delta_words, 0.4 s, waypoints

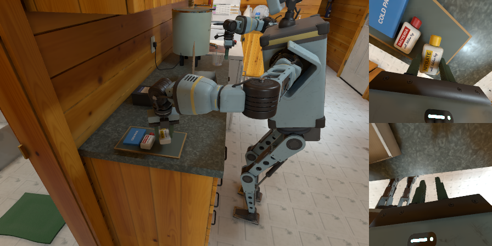R 306 413 1471, 1 100 0, 10 0 100, 24. L -76 494 644, -2 99 13, 98 -1 20, 43. Base. Camera 564, 1 56 83, 100 -1 0

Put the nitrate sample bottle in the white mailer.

R right 0 L right 19 up 48 away 35 ccw 3 close 4 B500500500
